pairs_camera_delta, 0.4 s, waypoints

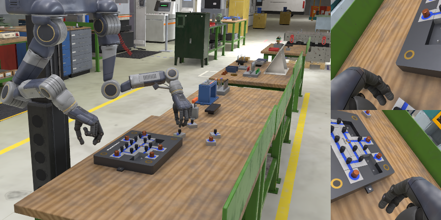R -281 112 1446, -1 96 27, 99 -3 15, 29, tips 15 25 124, 24 69 126, 6 69 125, -10 40 66, -21 39 59. L 68 63 1879, -2 96 27, -47 -25 85, 22, tips 15 -29 124, 24 -65 126, 6 -65 125, -10 -40 66, -21 -39 59. Base. Camera 640, 2 -96 -27

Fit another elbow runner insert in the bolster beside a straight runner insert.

R: position x=+0 y=+0 z=+0 grip=+1 thumb thumb_x=+0 thumb_y=+0 thumb_z=+0 index index_x=+0 index_y=+0 index_z=+0 middle middle_x=+0 middle_y=+0 middle_z=+0 ring ring_x=+0 ring_y=+0 ring_z=+0 little little_x=+0 little_y=+0 little_z=+0 | L: position x=-1 y=+10 z=+2 rotation rx=+0.1 ry=+0.1 rz=+0.0 grip=-1 thumb thumb_x=+0 thumb_y=-2 thumb_z=+0 index index_x=+0 index_y=+2 index_z=+0 middle middle_x=+0 middle_y=+2 middle_z=+0 ring ring_x=+0 ring_y=+0 ring_z=+0 little little_x=+0 little_y=+0 little_z=+0 | base forward=+0 left=+0 turn_left=+0.0
